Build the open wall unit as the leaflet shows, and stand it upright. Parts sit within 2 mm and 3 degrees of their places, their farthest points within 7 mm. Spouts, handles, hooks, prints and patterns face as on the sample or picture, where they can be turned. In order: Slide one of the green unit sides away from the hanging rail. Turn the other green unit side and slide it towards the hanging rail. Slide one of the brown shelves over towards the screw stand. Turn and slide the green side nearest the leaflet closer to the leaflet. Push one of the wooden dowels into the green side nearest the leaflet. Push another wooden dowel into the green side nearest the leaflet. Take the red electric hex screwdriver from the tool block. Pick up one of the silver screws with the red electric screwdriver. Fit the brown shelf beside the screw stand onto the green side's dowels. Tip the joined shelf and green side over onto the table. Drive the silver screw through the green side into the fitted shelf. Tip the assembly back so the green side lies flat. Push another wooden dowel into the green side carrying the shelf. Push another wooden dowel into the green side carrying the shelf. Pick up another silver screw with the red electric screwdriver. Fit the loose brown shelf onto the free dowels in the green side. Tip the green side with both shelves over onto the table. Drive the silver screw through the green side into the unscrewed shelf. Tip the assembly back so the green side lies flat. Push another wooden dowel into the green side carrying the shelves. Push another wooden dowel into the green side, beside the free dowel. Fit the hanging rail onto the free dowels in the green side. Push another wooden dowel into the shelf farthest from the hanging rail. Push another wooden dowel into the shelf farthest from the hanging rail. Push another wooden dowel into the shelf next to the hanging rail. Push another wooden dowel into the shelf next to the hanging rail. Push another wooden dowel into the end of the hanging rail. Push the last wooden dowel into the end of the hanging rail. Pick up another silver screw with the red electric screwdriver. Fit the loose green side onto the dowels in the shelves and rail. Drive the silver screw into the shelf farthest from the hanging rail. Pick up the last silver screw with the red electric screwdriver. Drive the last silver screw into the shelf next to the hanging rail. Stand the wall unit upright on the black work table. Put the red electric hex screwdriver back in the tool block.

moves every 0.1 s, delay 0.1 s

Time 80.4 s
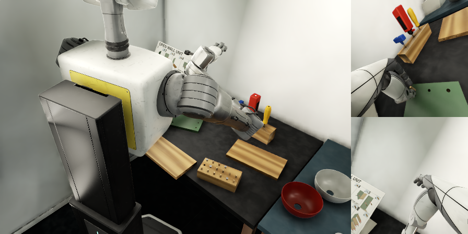C537 R542653570506585553556453569104t506464617i525638616m507638616r488639612e567664460 L534732563506600501402507482004t516464635i517436635m507453574r489455566e431638555

L499491499m500500502r500501503
L499485499i500499500m500500502
L495486498500500503500m500500502r500500501
L490492497499500506500m500500502
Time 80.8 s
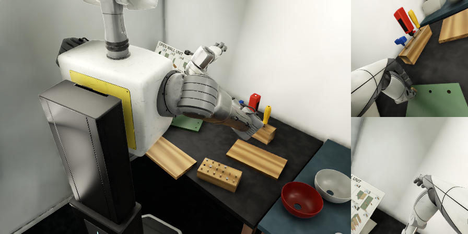C537 R542653570506585553556453569104t506464617i525638616m507638616r488639612e567664460 L534729563507600501402507482005t516465634i517434636m507453577r489457570e430635556

L491497497499500505500m500500502e510481504
L495499498500500503500
hold
L499499499
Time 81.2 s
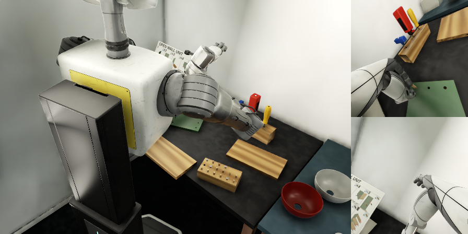C537 R542653570506585553556453569104t506464617i525638616m507638616r488639612e567664459 L531727563500600500402500481005t516465634i517434635m507453579r489457571e432628558

L499499499
hold
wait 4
L499501499
L499503498
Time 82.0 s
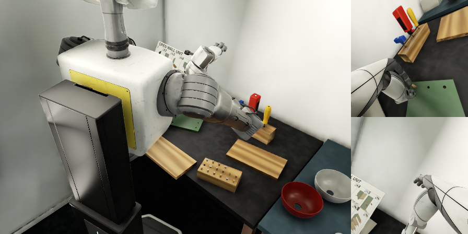C537 R542653570506585553556453569104t506464617i525638616m507638616r488639612e567664459 L530727563500600500402500481005t516465634i517434635m507453580r489457571e432628558

L499507498
L499510499
L499513499499500500500
L499514499
